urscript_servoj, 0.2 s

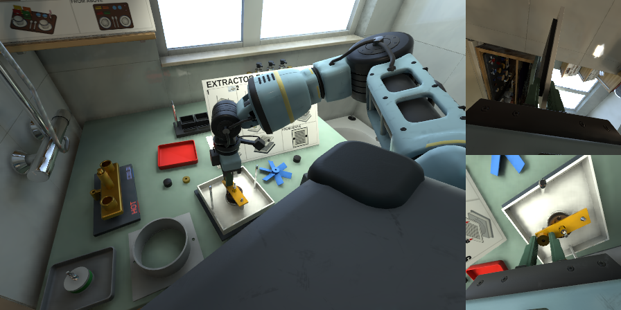R joints 114 53 -124 108 -89 66 -14, 425 -300 69, 0 0 -100, -91 41 0, 23. L joints 45 86 -124 109 -115 -79 -110, 211 388 24, 87 -50 0, 0 1 100, 16. Torso joints 506. Base. Head -39 43. Camera 93 -52 556, 57 -46 -69, -63 -78 0
servoj([1.9909, 0.9297, -2.1666, 1.8913, -1.5551, 1.1471, -0.2361]) # right
rq_move(201) # right
servoj([0.7887, 1.4975, -2.1629, 1.9082, -2.0111, -1.3788, -1.9150]) # left
rq_move(219) # left
set_torso([0.506])
set_base([0.000, 0.000, 0.0000])
set_head([-0.6782, 0.7568])

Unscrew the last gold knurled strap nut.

servoj([1.9796, 0.9313, -2.1564, 1.8902, -1.5622, 1.1516, -0.7053]) # right
rq_move(254) # right
servoj([0.7873, 1.4939, -2.1635, 1.9045, -2.0111, -1.3849, -1.9149]) # left
rq_move(255) # left
set_base([0.000, 0.000, -0.0002])
